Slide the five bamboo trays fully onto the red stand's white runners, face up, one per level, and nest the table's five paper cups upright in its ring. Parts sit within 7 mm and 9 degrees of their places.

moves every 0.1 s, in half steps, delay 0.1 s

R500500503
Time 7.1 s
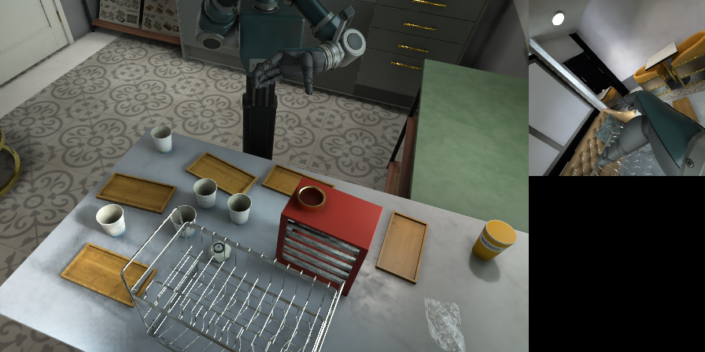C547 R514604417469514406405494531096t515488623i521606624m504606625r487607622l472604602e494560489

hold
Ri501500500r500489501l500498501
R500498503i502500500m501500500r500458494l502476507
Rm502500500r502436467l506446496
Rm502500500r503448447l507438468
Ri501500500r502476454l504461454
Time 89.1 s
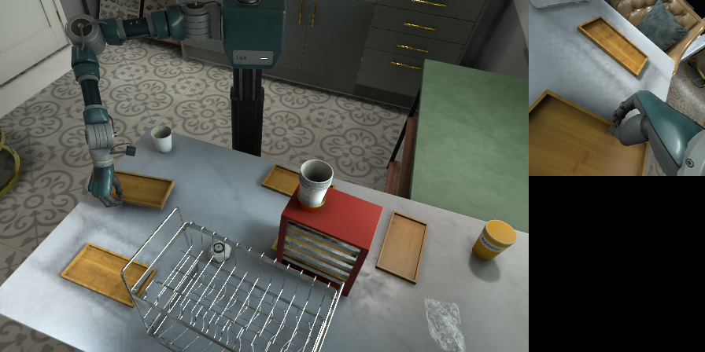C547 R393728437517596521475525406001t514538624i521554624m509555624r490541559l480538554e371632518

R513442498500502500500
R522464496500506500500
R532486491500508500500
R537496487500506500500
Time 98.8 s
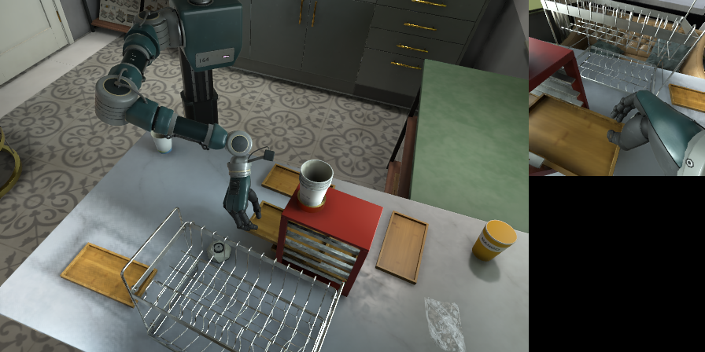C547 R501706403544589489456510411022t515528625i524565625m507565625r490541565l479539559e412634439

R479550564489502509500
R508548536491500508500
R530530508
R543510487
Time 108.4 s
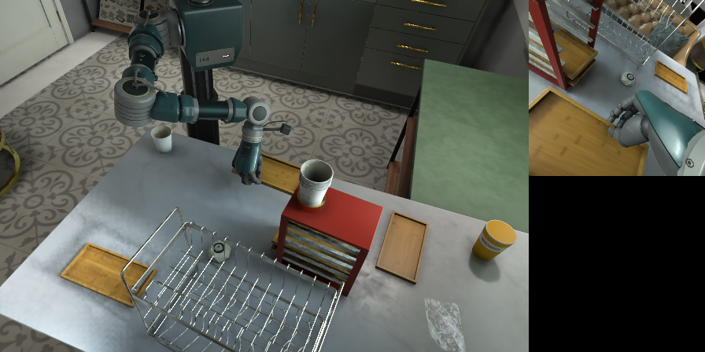C547 R500705441521596515457523413002t516535624i526551624m502552624r491540560l480538555e424635439

R424472426
R433480413500500503500
R444488403
R458494402
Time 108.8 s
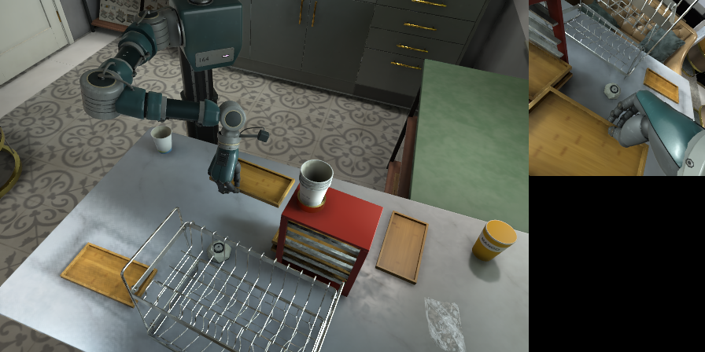C547 R485700425520597516457523413002t516535624i526551624m502552624r491540560l480538555e406630440

R471498408500498500500
R491498431
R505498454
R511498478499500502500
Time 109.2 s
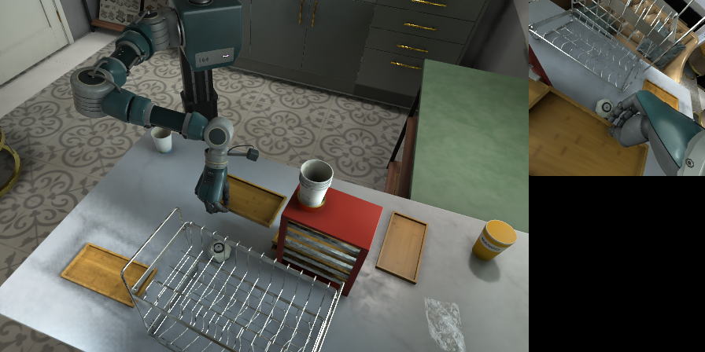C547 R480700408520596517458524412002t516535624i526551624m502552624r491540560l480538555e401630441

hold
hold
hold
hold
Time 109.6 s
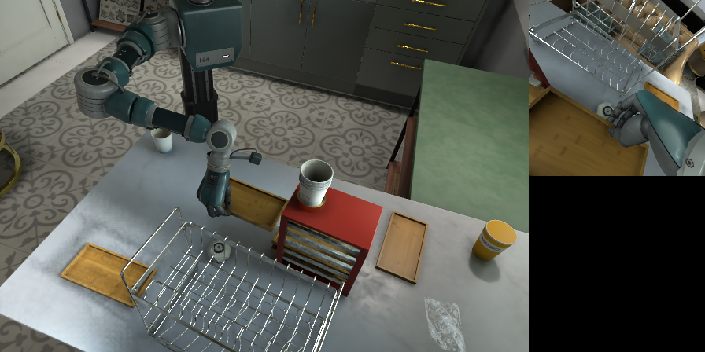C547 R481700406519597516458523412002t516535624i526551624m502552624r491540560l480538555e403630440

hold
hold
R503500505
hold
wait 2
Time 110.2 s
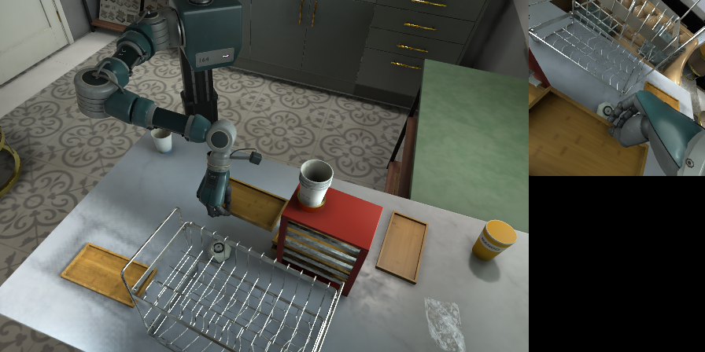C547 R481700406520597516458523412002t516535624i526551624m502552624r491540560l480538555e403630440

R510498498501500498500
R521498491
R530498487
R536498486
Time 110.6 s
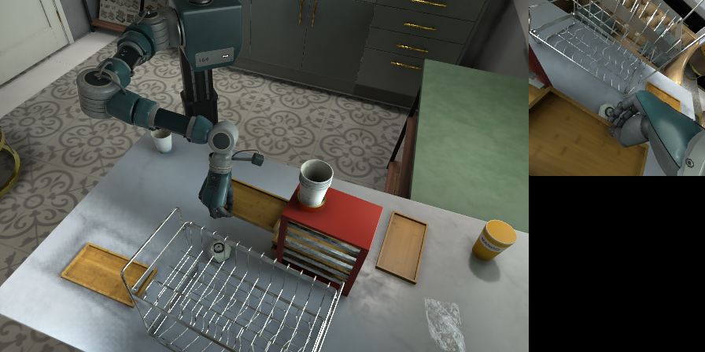C547 R484700404520597517458524412002t516535624i526551624m502552624r491540560l480538555e404630440

R540496484
R545492481
R552494476
R558498473498500499500
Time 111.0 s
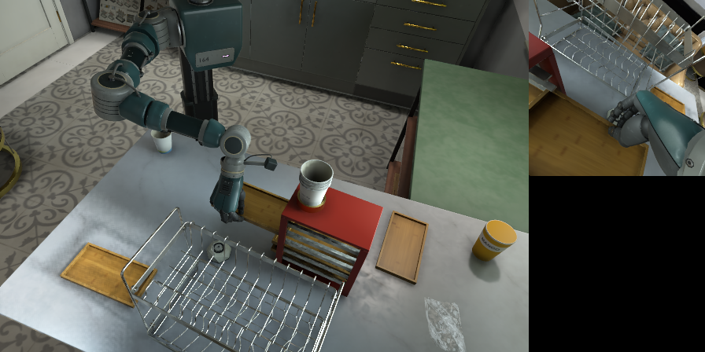C547 R492700400520597517458524412002t516535624i526551624m502552624r491540560l480538555e412631439

R555502476497500495500
R548502478492500488500
R543502481489500480500
R541504483485500474500
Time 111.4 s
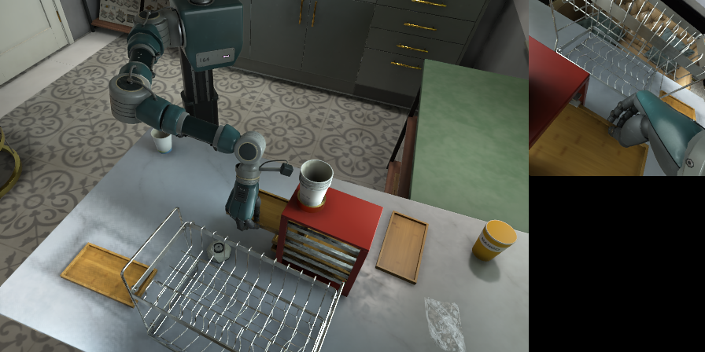C547 R503700395525596514459523412002t516535624i526551624m502552624r491540560l480538555e422632439

R544506483485500471500
R544506483485500471500
R536506486488500474500
R523502491490500481500
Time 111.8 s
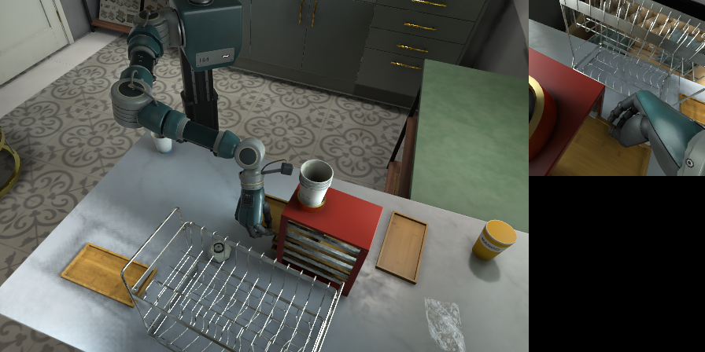C547 R512702391542591505464522410002t516535624i526552625m502551623r491540560l480538555e423636439

R511498496
hold
R502496501500500497500
hold
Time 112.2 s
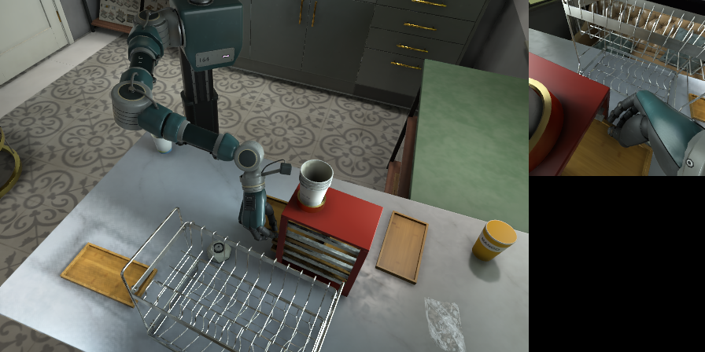C547 R514702389547588503465521409002t516535624i526552625m502551623r491540560l480538555e422638439

R500498503
R500500503t501516495i497492497m501494497l500499500
Rt499500500i500499500m500500501l500500501
Rt500499500i500501500m500501500l500501500
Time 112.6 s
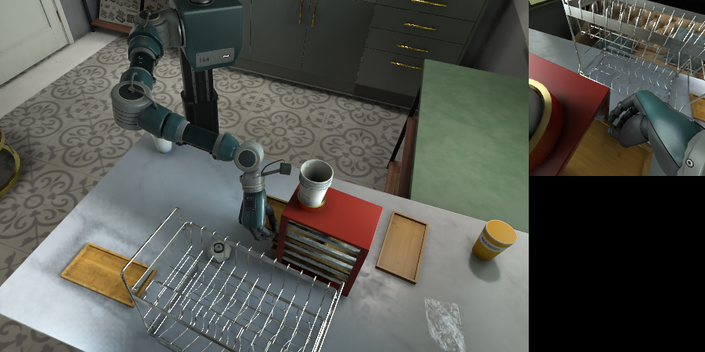C547 R514702389548588503465522409002t516534625i526552625m502551623r491540560l480538555e422638439

Rt500499499i500502499m500502500l500501500
Rt500499499i500503500m499503500
Ri500504500m499504500
Rt500495500i500510501m501511501r500500502l500500502
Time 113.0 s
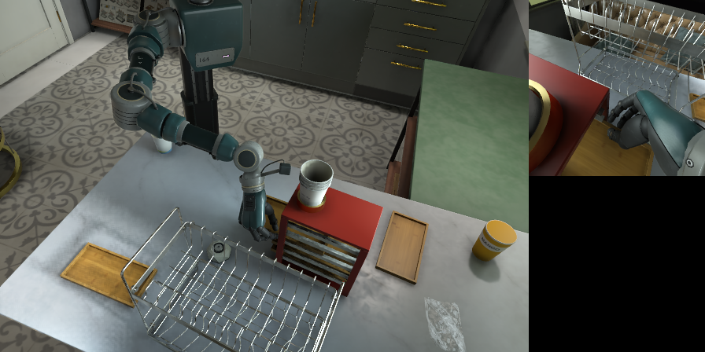C547 R514702389548588503465522409007t516532624i526554624m502553623r491540560l479539555e422638439

Rt500496500i500510500m502510501r499501503l500500503
Ri499508501m504508502r500500504
Ri498504500r500501503l500500503
R499494504499502502500t500501500r500500502
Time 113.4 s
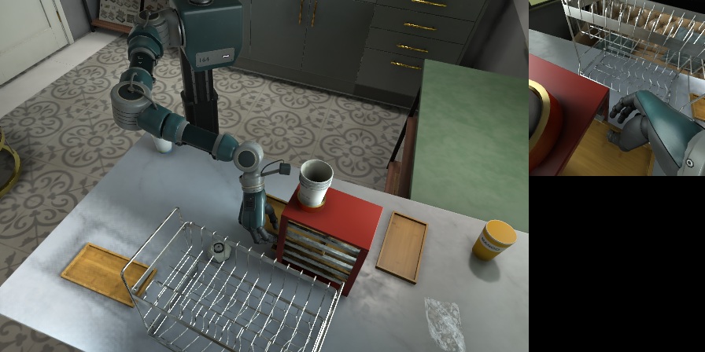C547 R514702389548588503465522409022t516528624i525565625m504564625r490540563l479539558e422638439

R493484508496502502500i499500500m501501500r500500502
R480474520493504505500m501501500
R459468536490504505500
R446472556489506506500
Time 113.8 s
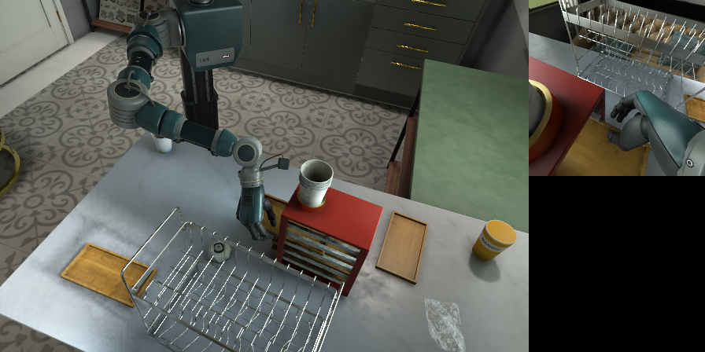C547 R511699391546589499463518409022t516529624i524565625m506565625r490540566l479539559e420636439

R437482573489506506500
R438500587489506506500
R441516592489506506500
R456534584488506508500
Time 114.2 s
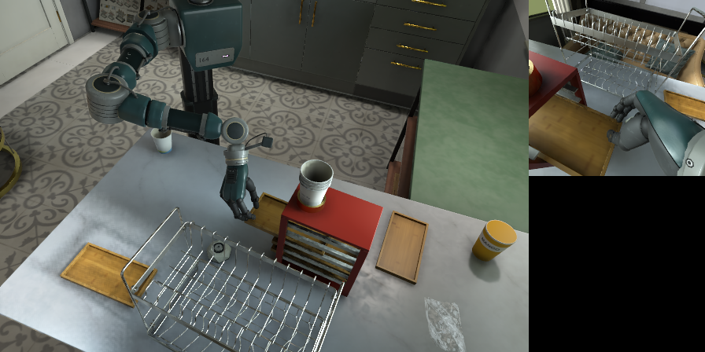C547 R499696405543590490459509409022t516529624i524565625m506565625r490540566l479539559e408633439

R482550566488506508500
R508550539490504505500
R532532509
R543512487499500502500
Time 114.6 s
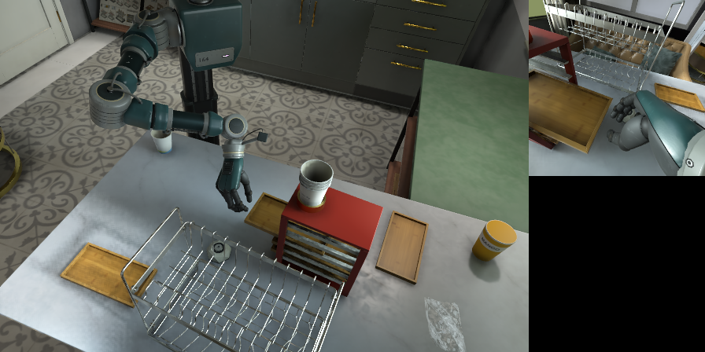C547 R496705415539590482455501410022t516529624i524565625m506565625r490540566l479539559e408638440

R547500480
R548496481
R550496479
R547496480
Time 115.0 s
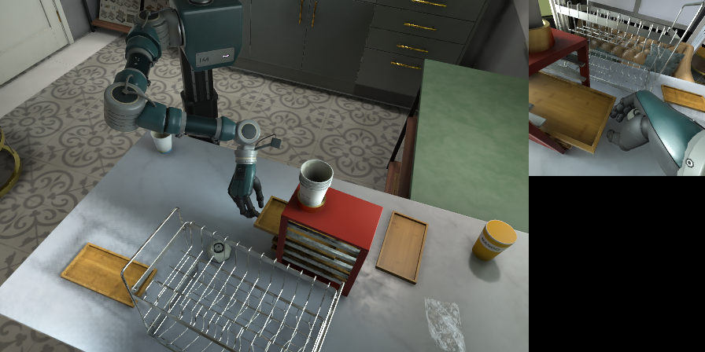C547 R505706411538591482455501410022t516529624i524565625m506565625r490540566l479539559e417639439

R543496481
R541496501
R542498531
R540498540
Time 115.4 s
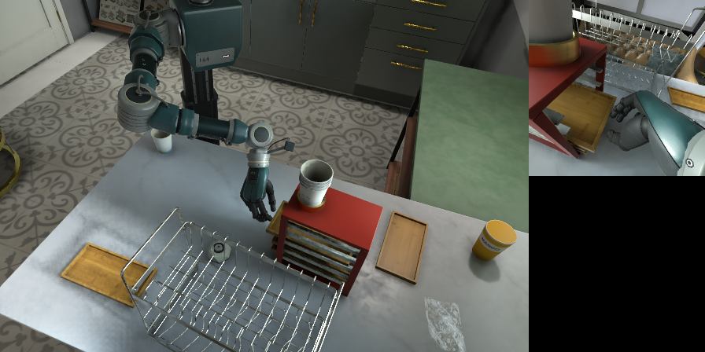C547 R514705409538591482456501410022t516529624i524565625m506565625r490540566l479539559e425640440

R533498523
R523498501
R514500496
R507498498
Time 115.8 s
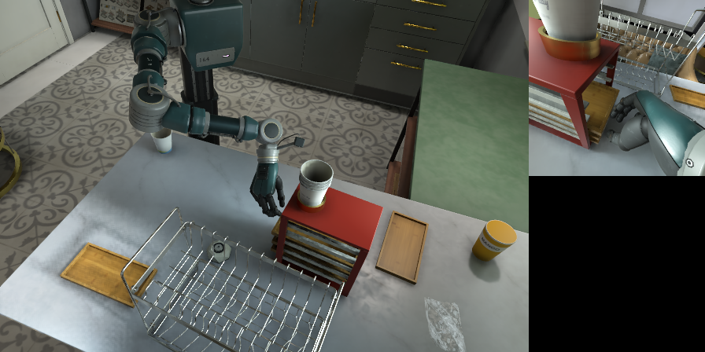C547 R520705412538591482456501410022t516529624i524565625m506565625r490540566l479539559e431641441

R504498501
hold
hold
hold
R485490511t499494500i500507500m500506500
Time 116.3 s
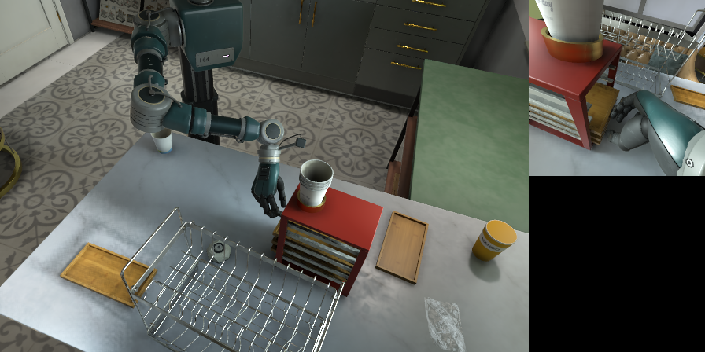C547 R520705412538591482456501410022t516529624i524565625m506565625r490540566l479539559e432641441

R466478518t499490500i500513500m500510500
R444468525502500504500i500511500
R428468525502500507500t500494500i500505500e441468491
R411478511504500511500
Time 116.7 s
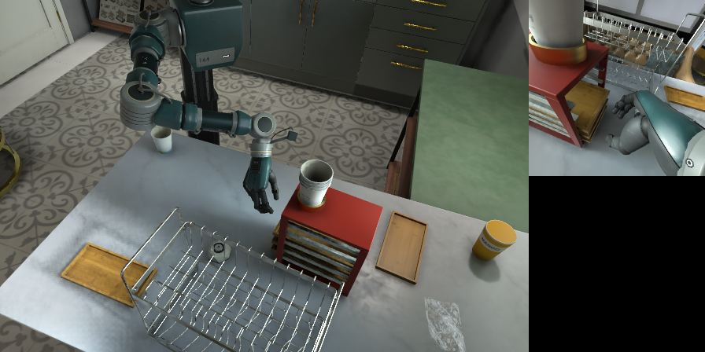C547 R512701415537591482456501410041t515520624i524576625m506574625r490540566l479539559e427638440

R396494492505498512500i500499500
R389508475506498511500
R388514467506498511500
R392518459505500510500
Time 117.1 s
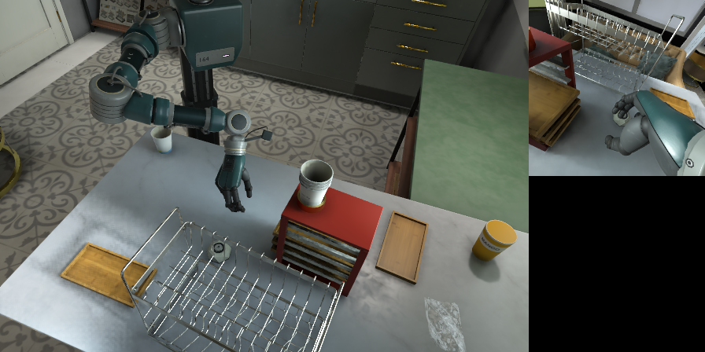C547 R491700413531594485456500410042t515518624i524576625m506575625r490540566l479539559e410633439

R395518456505498510500
R396518455503498508500
R395516454505498507500
R394512451506498505500
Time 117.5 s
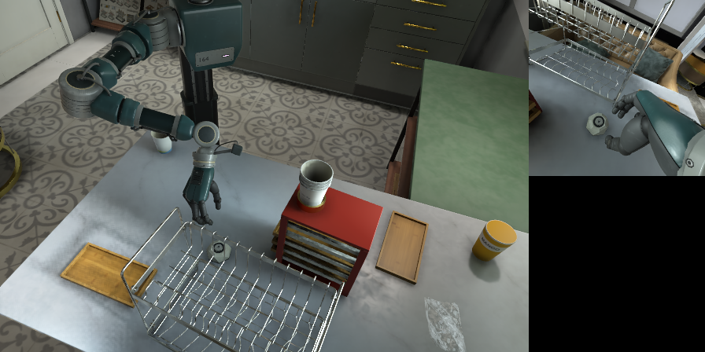C547 R470704404525596489457501410042t515518624i524576625m506575625r490540566l479539559e391632443

R394510451506498505500
R396510449506496505500
R394510448507496504500e439490534
R396510446507498501500e448492532
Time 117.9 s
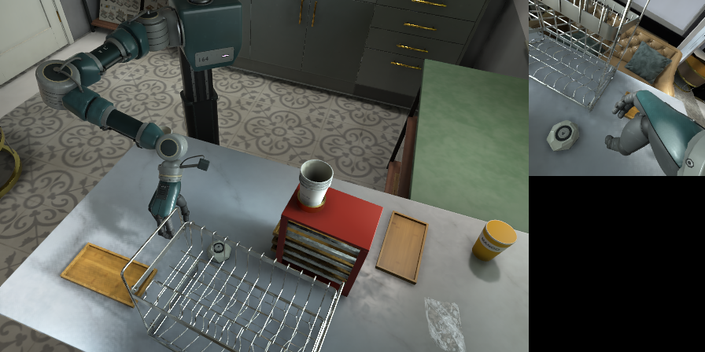C547 R448707393522597494460504409042t515518624i524576625m506575625r490540566l479539559e376632450

R396510446507498501500e457494529
R397514448507498501500
R396514446509498502500
R397516448509498502500
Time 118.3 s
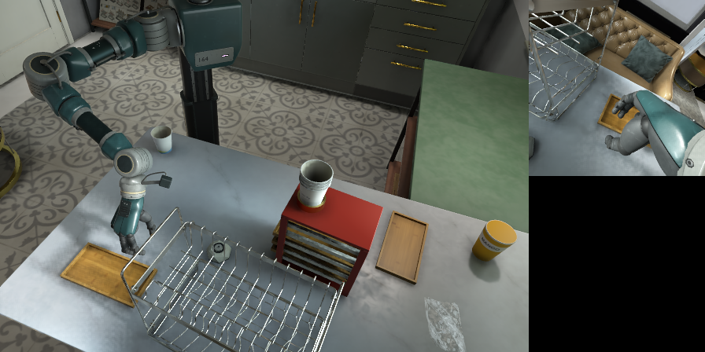C547 R427709382522598500461509408042t515518624i524576625m506575625r490540566l479539559e367630456

R397518445509498502500
R398524446510496501500
R400526448510496501500
R407532451511496502500
